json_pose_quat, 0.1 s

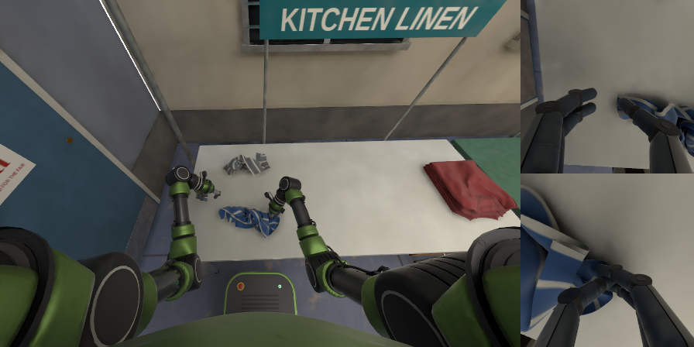R 458 -76 795, 3 3 -100, 70 -71 0, 0, tips 0 6 140, 12 -7 142, -12 0 143. L 513 254 887, 10 0 -99, 4 -100 0, 30, tips 0 24 146, 12 -23 146, -12 -23 146. Base. Head 0 55. Camera 106 1 1678, 57 0 -82, 0 -100 0
{"right": {"position": [0.458, -0.076, 0.795], "rotation": [0.006, -0.926, -0.378, -0.018], "gripper": 0.000, "thumb": [0.000, 0.006, 0.140], "index": [0.012, -0.007, 0.142], "middle": [-0.012, 0.000, 0.143]}, "left": {"position": [0.513, 0.254, 0.887], "rotation": [0.001, 0.999, 0.019, 0.051], "gripper": 0.030, "thumb": [0.000, 0.024, 0.146], "index": [0.012, -0.023, 0.146], "middle": [-0.012, -0.023, 0.146]}, "base": [0.000, 0.000, 0.000], "head": [0.000, 0.960]}

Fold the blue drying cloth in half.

{"right": {"position": [0.459, -0.077, 0.801], "rotation": [0.009, -0.925, -0.378, -0.023], "thumb": [0.000, 0.025, 0.126], "index": [0.012, -0.022, 0.132], "middle": [-0.012, -0.016, 0.133]}, "left": {"index": [0.012, -0.023, 0.147], "middle": [-0.012, -0.024, 0.146]}, "head": [-0.001, 0.957]}
